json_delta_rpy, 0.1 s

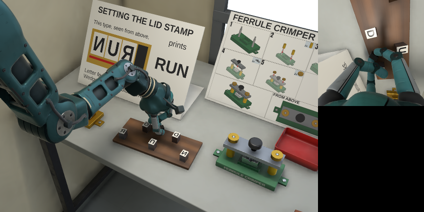R 507 -32 35, 13 -11 -98, -76 62 -17, 27, tips 0 30 107, 15 9 153, -15 9 153. Camera -122 -456 779, 62 43 -66, 56 -83 -1

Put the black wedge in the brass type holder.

{"arm": {"grip": 0.25, "index": {"index_x": 3.0, "index_y": 1.5, "index_z": -0.4}, "middle": {"middle_x": -2.7, "middle_y": 1.3, "middle_z": -0.4}}}
